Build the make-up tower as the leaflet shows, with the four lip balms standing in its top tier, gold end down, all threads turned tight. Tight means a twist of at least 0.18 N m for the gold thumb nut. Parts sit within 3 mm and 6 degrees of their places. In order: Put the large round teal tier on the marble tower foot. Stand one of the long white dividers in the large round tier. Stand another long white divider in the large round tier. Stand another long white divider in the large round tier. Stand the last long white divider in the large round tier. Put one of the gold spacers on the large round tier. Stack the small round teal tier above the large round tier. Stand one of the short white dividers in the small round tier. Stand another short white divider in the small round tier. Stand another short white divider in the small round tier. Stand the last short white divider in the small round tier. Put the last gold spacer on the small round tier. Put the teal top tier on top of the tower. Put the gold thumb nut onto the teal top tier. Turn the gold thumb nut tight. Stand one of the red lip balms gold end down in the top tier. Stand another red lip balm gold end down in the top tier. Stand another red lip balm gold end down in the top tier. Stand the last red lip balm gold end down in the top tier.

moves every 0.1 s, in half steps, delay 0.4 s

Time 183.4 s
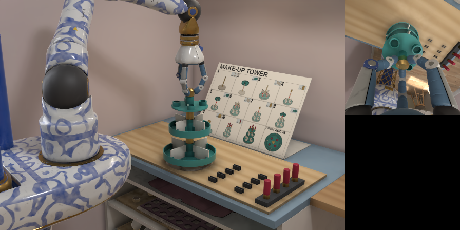C518 R515587599502600501551499414023t500481646i517509646m483509646e439505571

R500502500500528500500t499509496i488495494m509493495
Rt499509496i488495495m510492495
Rt499509496i487495494m511492494
hold
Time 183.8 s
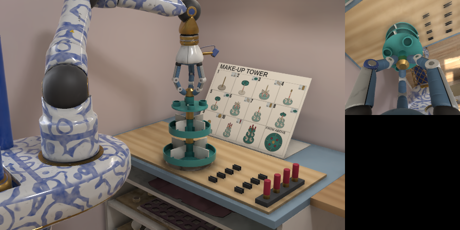C518 R515587599502600500475500403023t500480646i517509646m483509646e436511577

hold
Rt500505498i493497497m506496497
Rt500500501i500499500m500500501
Rt500499500i501500500m499500500
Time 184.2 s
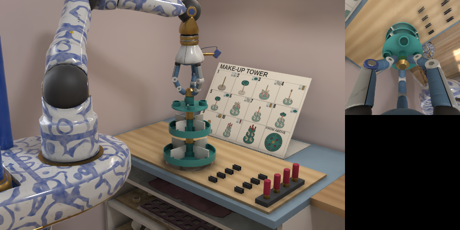C518 R515587599502600499463500407023t500480646i517509646m482509646e436512578

Rt500498500i501501500m499501500
Rt500498499i502501499m498501499
R500502500t500497500i502502500m498501500
Rt500497500i503502500m497501500
R500500500m498501500
Rt500498500m498501500
Ri501501500m499502500
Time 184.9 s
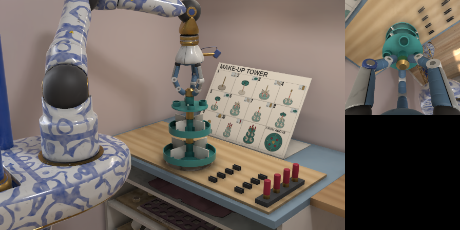C518 R515587599502600499463500407029t500478646i519510646m480511646e436513578

R500498500500476500500
R500498498500436502500e510484488
R500498496500404504500
R500498498500392502500
R500498500500392500500
R500498500500392500500e516474476
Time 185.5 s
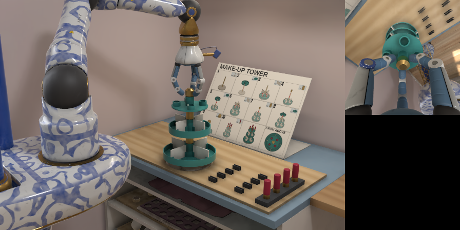C518 R515588599502600499469500405035t500474646i522512646m478513646e436512577

R500500500500390500500
R502500500500390500500
R500498500500392500500
R500498500500392500500e520480478
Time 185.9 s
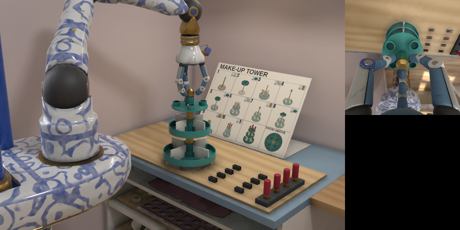C518 R515587599501600500540499408036t500474646i522513646m478513646e439506572

R500500500500392500500
R500500500500390500500
R500500500500390500500
R500498500500392502500e520488480
